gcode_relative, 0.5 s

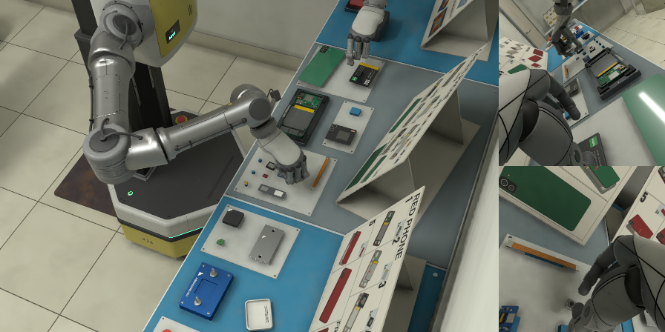R 621 -325 27, -1 1 -100, 95 -32 -1, 4, tips 17 36 122, 19 66 124, 7 47 80, -11 43 71. L 642 96 62, 0 -21 -98, 0 98 -21, 28, tips 15 -20 122, 17 -82 124, 7 -47 81, -11 -43 72. Camera 1024 -1226 1292, -31 55 -78, 91 42 -7

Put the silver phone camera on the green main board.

T1 G91 G1 X0.2 Y-3.0 Z-17.3 A0.1 B-0.2 C-0.7 S3.7
T2 G91 G1 X0.0 Y-0.1 Z0.0 A0.0 B0.0 C0.0 S28.1
